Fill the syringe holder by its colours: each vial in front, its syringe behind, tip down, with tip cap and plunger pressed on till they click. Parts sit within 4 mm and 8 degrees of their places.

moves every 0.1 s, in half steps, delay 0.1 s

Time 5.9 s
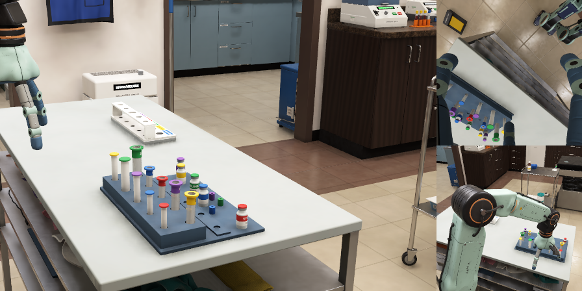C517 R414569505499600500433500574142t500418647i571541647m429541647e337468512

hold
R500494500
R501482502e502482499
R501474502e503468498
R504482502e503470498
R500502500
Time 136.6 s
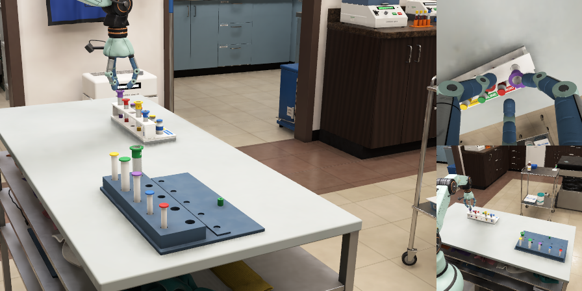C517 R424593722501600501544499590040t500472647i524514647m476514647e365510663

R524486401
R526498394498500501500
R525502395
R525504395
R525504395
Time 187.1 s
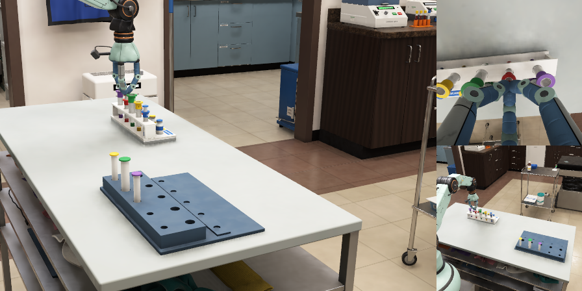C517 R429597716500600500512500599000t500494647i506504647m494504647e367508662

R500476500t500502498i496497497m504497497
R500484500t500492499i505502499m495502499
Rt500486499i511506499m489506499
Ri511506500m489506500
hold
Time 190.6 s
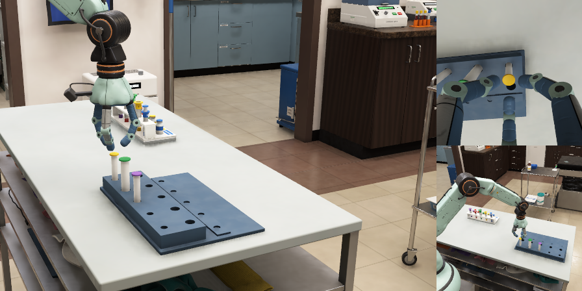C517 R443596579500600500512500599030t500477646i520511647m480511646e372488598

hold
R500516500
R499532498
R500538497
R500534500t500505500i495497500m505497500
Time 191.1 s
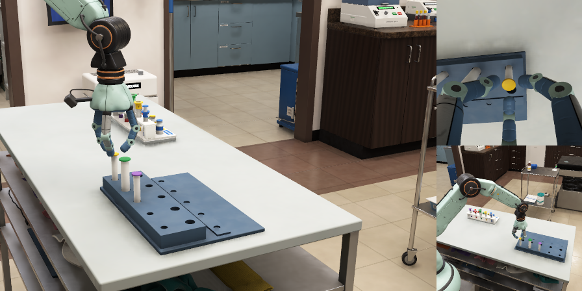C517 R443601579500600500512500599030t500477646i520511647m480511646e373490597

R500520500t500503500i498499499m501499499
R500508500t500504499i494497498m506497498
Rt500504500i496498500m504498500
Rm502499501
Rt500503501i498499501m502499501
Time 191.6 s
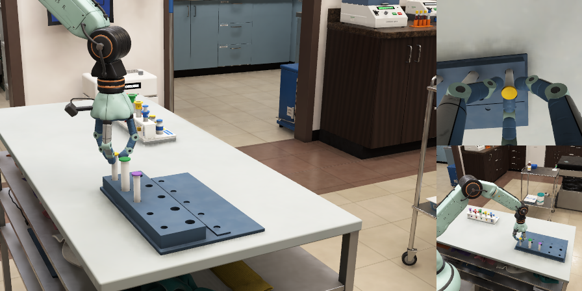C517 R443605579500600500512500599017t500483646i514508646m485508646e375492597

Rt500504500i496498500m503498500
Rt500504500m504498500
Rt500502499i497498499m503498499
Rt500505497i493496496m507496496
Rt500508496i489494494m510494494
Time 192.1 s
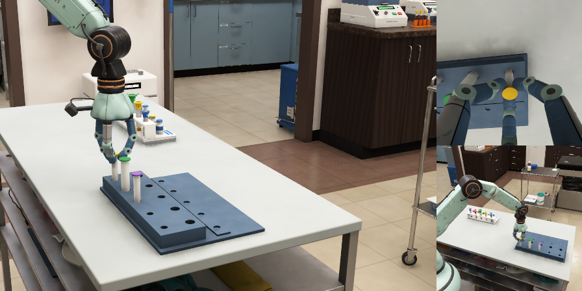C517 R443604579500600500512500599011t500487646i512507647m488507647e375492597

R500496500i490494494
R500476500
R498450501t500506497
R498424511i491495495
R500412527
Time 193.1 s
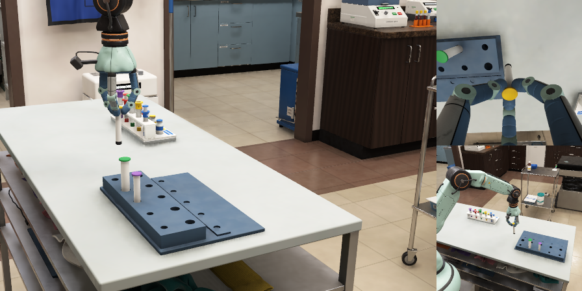C517 R443582599500600500508500600009t500488646i511506646m488506646e366481606

R498494608500494500500
R498492606501494502500
R498494608501494502500
R501494609502494499500
R499494607502494499500
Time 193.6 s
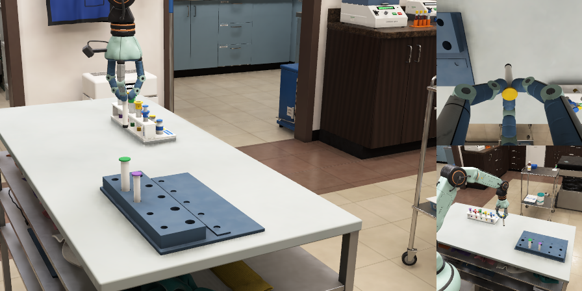C517 R443580629500600499502501600009t500488646i511506646m488506646e365481619

R498494608503492500500
R498494608501492502500
R499494607500494500500
R499494607502494499500
R499496607503494500500
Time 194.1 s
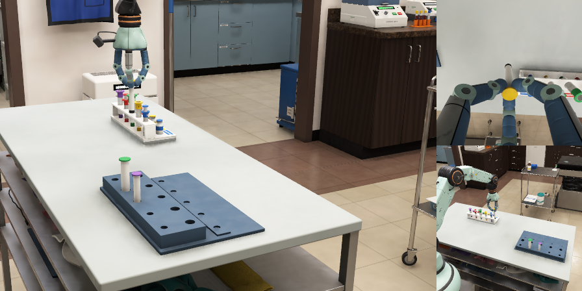C517 R442579659500600499496501600009t500488646i511506646m488506646e366485631

R498494606503494500500
R498494606500494500500
R499494600500494500500
R498498578
R498498551502498499500
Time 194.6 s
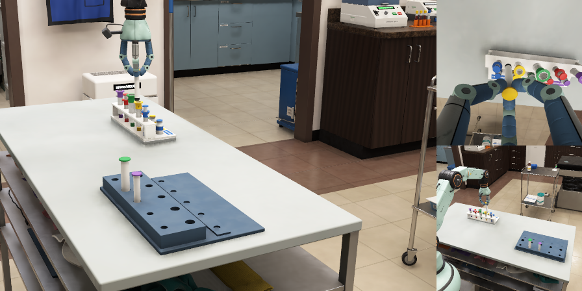C517 R442577687500600499490501600009t500488646i511506646m488506646e369494645

R501498524502498499500
hold
R500500500
hold
R500502500
R500514500506500501500
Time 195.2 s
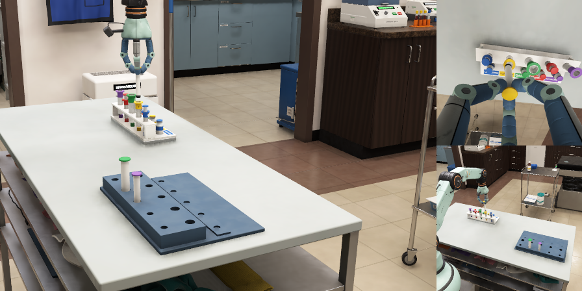C517 R442577692500600500489500599009t500488646i511506646m488506646e369497648

R500530500508500501500
R500540497507500500500
R499548498
R500554500
R501556502
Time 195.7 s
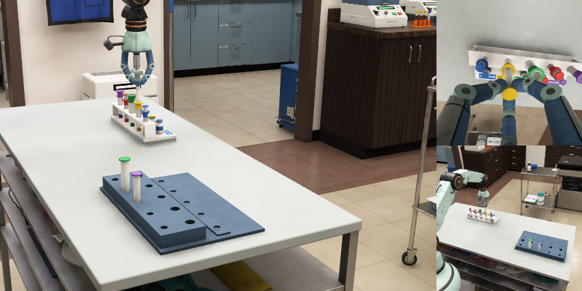C517 R442587692500600504489496599009t500488646i511506646m488506646e370498647

R500552500
R500544500
R500524500
hold
R500500500
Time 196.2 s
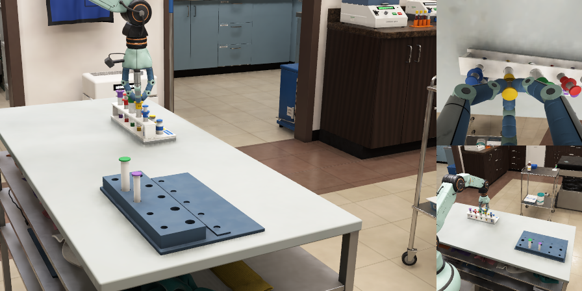C517 R442597692500600504489496599009t500488646i511506646m488506646e373503649

hold
Rt500504498i493496496m508497496
Rt500501499i498499499m503499499
Rt500499500i501501500m499500500
Rt500497500i502502500m497501500
Rt500495500i504502500m495502500
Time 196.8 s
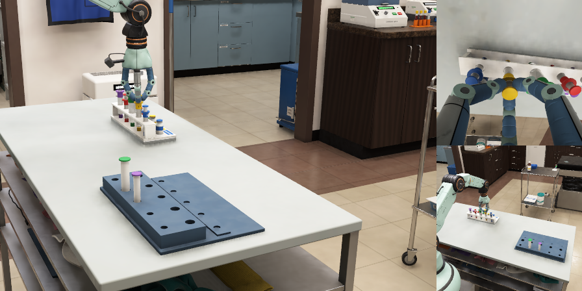C517 R442597692500600504489496599012t500486646i512507646m487507646e373503649

Rt500493500i506503500m494504500
Rt500495501
Rt500497501
R500498500
R500482500497500500500
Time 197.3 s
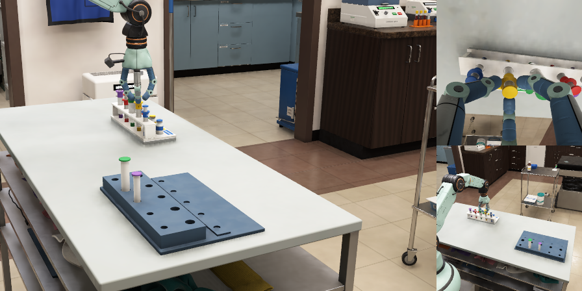C517 R442597692500600504489496599026t500479647i518510646m481511646e373503649

R500468500494500499500t500505500i497498501m503498501
R498470501493500500500
R498480501t500505500i496498500m504498500
Rt500505500i495497500m505497500
Rt500505500i495497500m505497500
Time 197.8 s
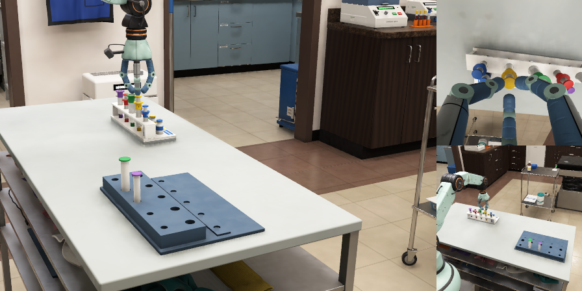C517 R442591692500600500489500599018t500485647i515508647m484509647e371501649

R500504500t500505500i495497500m505497500
R500506500t500505500i495497500m505497500
R500506500t500505500i495497500m505497500
R500508500t500505500i495497500m505497500
R500514500t500504500i495497500m505497500
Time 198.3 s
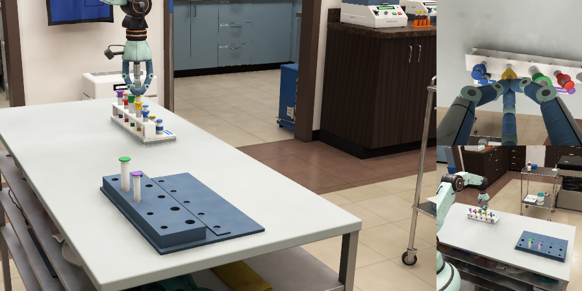C517 R442592692500600500489500599002t500492647i508504647m492505647e372502650

R500522500t500504498i494497497m505497497
R500532500498500501500t500507496i492495495m508495495
R500538500t500511495i488493493m512493493
R501538502t500511494i487492492m513493492
R501534502t500511495
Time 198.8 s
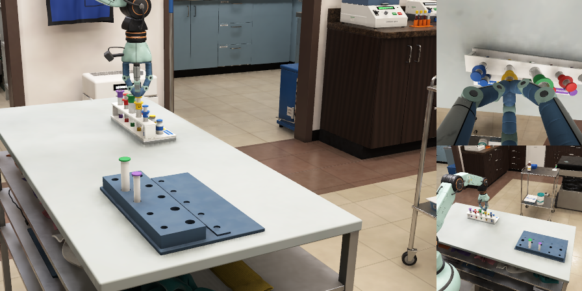C517 R442594692501600500489500599000t500494647i506504646m494504647e372503650

R501522502
R500506500
R501492502t500510495
R501478502m512492493
R500476500t500504497i493495495m507496495
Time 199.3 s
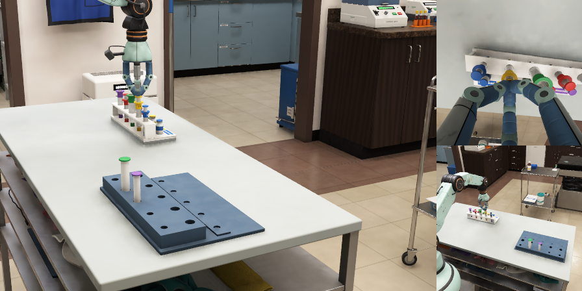C517 R442592692499600500489500599000t500494647i506504647m494504647e372502650

R499484498t500493499i504502498m496502498
Rt500486500i511506500m489506500
Rt500487500i511507500m489506500
Ri509505501m492505501
hold
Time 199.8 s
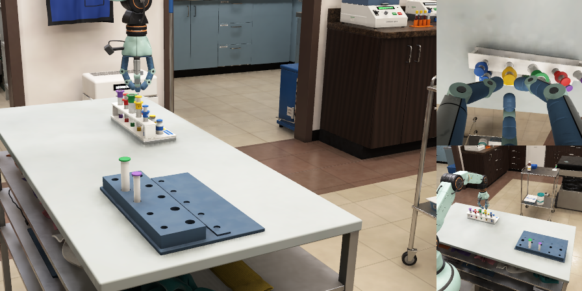C517 R442589692500600500489500599021t500481646i515509646m485509646e371501649

R500500497t500495500i506503500m495503500
R502494476m495502500
R504490452i503502500
R506490424
R508494402
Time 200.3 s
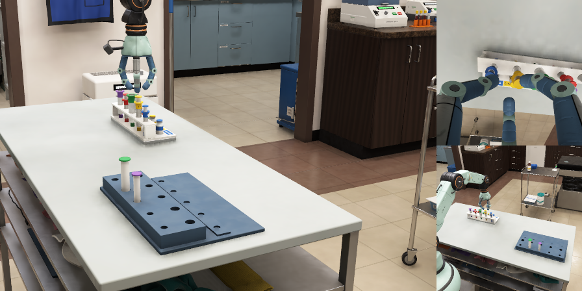C517 R443588685500600500489500599034t500475646i522513646m478512646e371498647

R509498394500502500500
R509502394500504500500
R508504392499506498500
R508506392497506500500
R509506394498506501500
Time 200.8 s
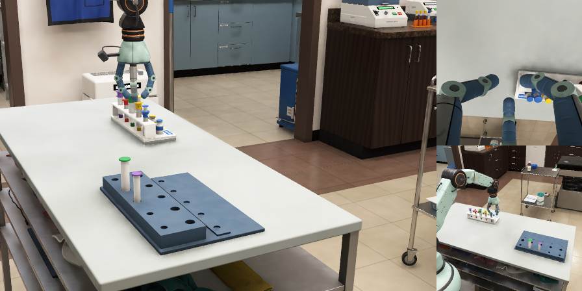C517 R445588655500600500492500600034t500475646i522513646m478512646e370489633

R511506393498506501500
R508506392500504500500
R507506395500504500500
R508506392497504500500
R509508391497504500500
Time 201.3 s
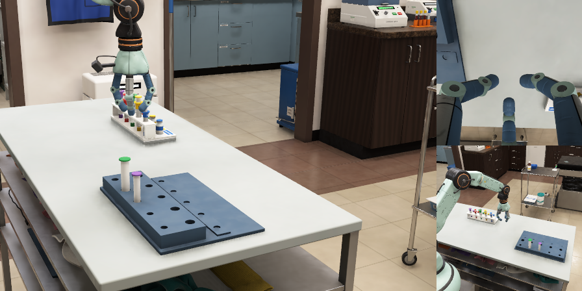C517 R447590626500600501497499600034t500475646i522513646m478512646e371487620

R508508392500504500500
R508506392500504500500
R509506394497504500500
R509508394497504500500
R508508392500504500500
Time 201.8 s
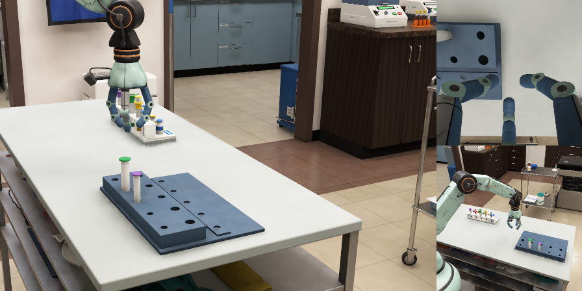C517 R449592596500600500501500600034t500475646i522513646m478512646e373488607

R509506394500504500500
R509508397
R506508404497504500500
R506504424
R504502448
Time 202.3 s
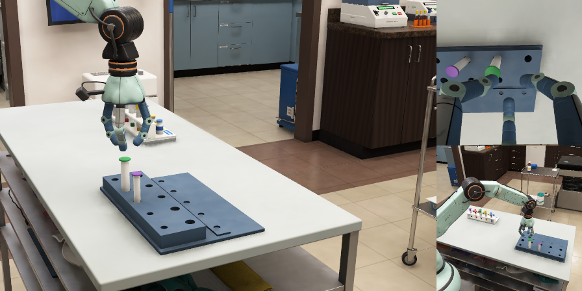C517 R451593568500600500504500600034t500475646i522513646m478512646e376494593

R503502473
hold
hold
hold
R500516500
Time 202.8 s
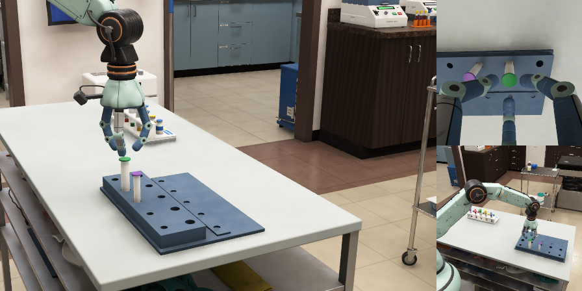C517 R452594563500600500504500600034t500475646i522513646m478512646e377496590

R500532500
R500536500
R500532500t500506500i496497500m505498500
R498522501t500503500i499499500m501500500
R500510500t500504499i494497498m506497498
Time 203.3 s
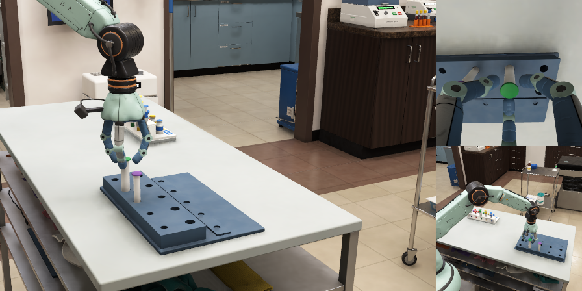C517 R452601563500600500504500600029t500478646i520511646m480512646e379499589

Rt500505500i496498500m504498500
Rt500504501m503498501
Rt500504501i498499501m502499501
Rt500503500i497498500m504498500
Ri496498500m504498500
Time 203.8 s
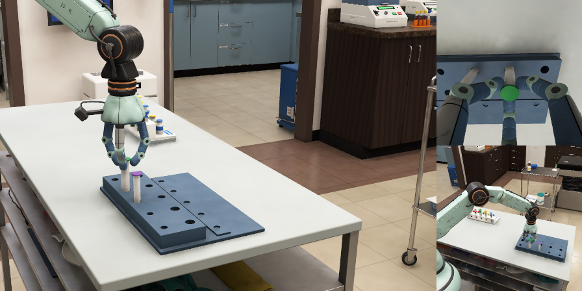C517 R452602563500600500504500600019t500484647i516509646m484509647e379500589

Rt500504498i496498498m504498498
Rt500507497i493496496m507496496
Rt500509496i490494494m510494494
R500496500
R500474500
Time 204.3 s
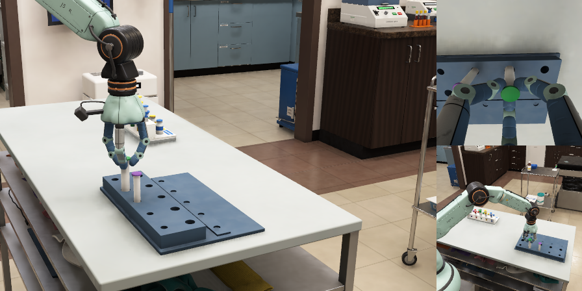C517 R452602563500600500504500600013t500487646i513508646m487508646e379500589

R498448504
R497428522
R495420544
R492430570
R490448592
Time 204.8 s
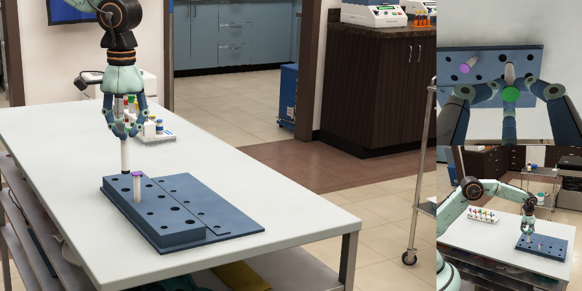C517 R451585570500600499504501600013t500487646i513508646m487508646e374492593

R489462603
R488470605503500500500
R488476608
R488480605
R488484608
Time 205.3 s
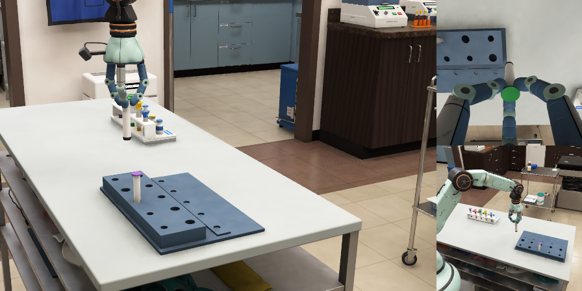C517 R448576598500600500505500600013t500487646i513508646m487508646e368483606

R488486608
R486490609
R488490608
R488492608501498502500
R488494608
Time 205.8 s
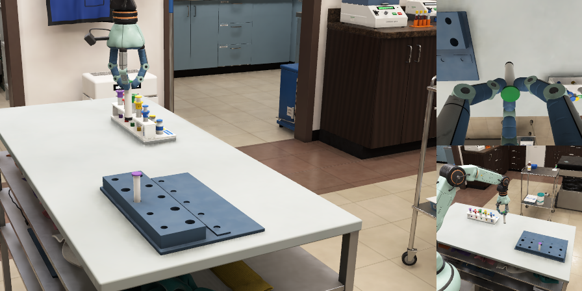C517 R444573628500600500504500600013t500487646i513508646m487508646e364480618

R486494609
R488492608
R488494608
R489494610
R487496611
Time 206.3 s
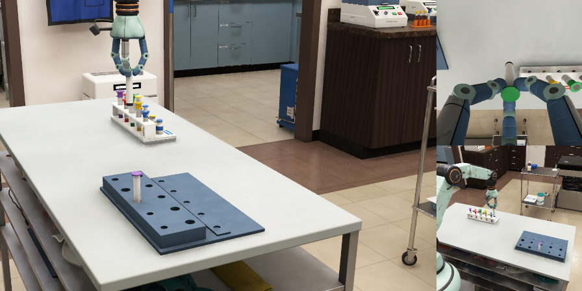C517 R441571658500600500504501600013t500487646i513508646m487508646e363482630

R487496607
R486496609
R488498608502498499500
R488500605
R489502600
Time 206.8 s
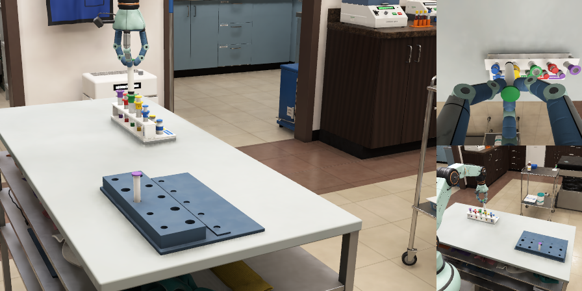C517 R438570688500600499503501600013t500487646i513508646m487508646e364489644

R491508579
R493512552
R498508524501500502500
R499502506
hold
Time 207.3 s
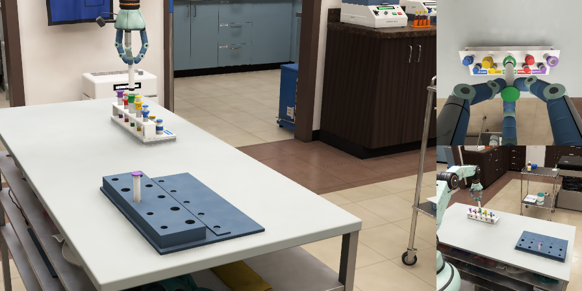C517 R436572704500600500503501600013t500487646i513508646m487508646e366498654

hold
R500512500502500499500
R499526498503500498500
R499534498
R500538500
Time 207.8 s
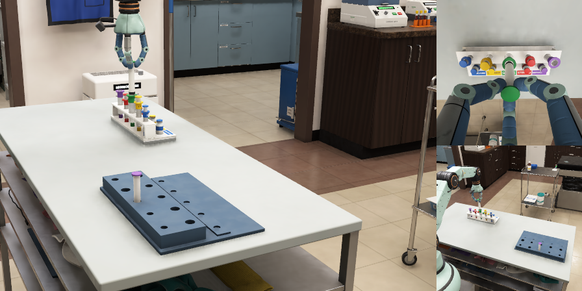C517 R436576704500600501503499600013t500487646i513508646m487508646e366497653

R500546500
R500548500
R500548500
R499550498
R500546500m510496495
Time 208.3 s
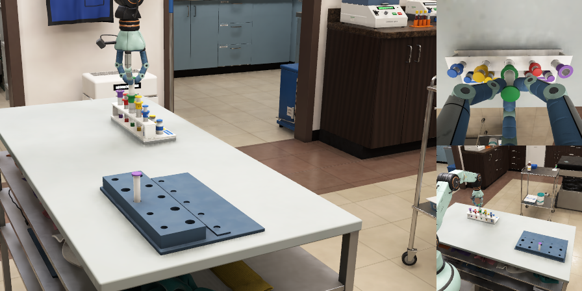C517 R436588704500600501503499600013t500487646i513508646m487508646e368500654

R500536500
R500520500
hold
R500500500
hold
Rt500505498i493496497m507496497
Rt500502499i497499499m502499499
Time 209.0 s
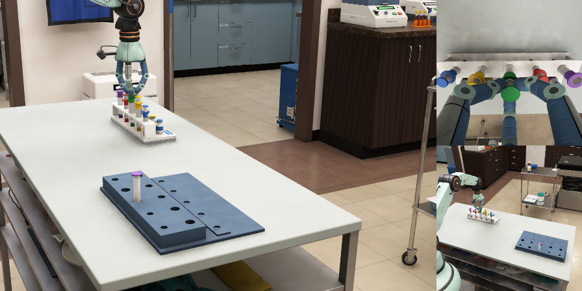C517 R436595704501600501503499600013t500487646i513508646m487508646e369503655

Rt500499500i501500500m499501500
Rt500497500i503501500m497502500
Rt500495500i504502500m496502500
Rt500491500i507504500m494503500
Rt500493500i505503500m496502500
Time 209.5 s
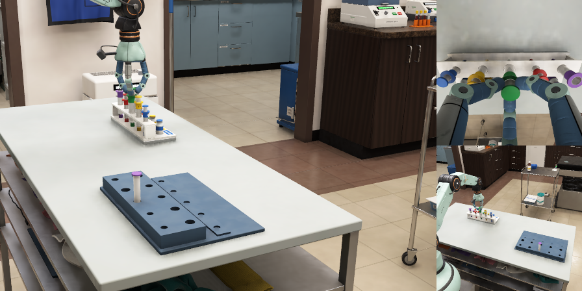C517 R436595704501600501503499600020t500483646i516509646m484510646e369503655

Ri502501500
R500498500
R500484500
R498468501498500501500t500504501i497498501m503498501
R498470501
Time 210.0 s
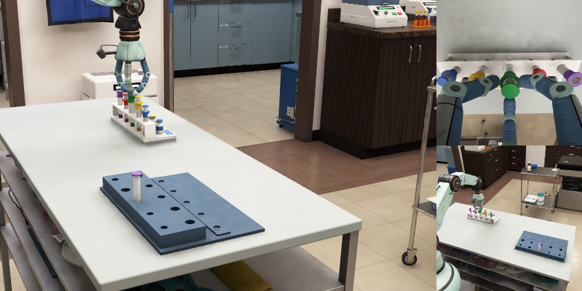C517 R436593704501600501503499600030t500477646i520512646m480512646e369502655

R498482501498500501500t500505500i496498500m504497500
R501492502t500506500i495497500m505497500
Rt500506500i495497500m505497500
R500502500t500505500i495497500m505497500
R500504500t500506500i495497500m505497500
